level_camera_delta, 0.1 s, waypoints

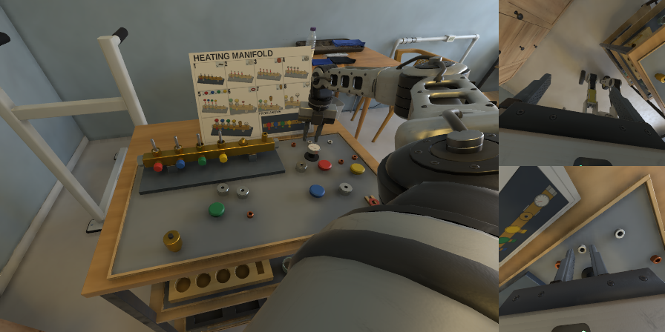R 214 436 607, 0 100 0, 98 0 -19, 28. L -425 197 -60, 0 100 0, 69 0 73, 110. Base. Head -47 43. Camera 1270, 0 69 73, 100 0 0

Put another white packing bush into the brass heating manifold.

R500510500500500500500 L500500500 E502500
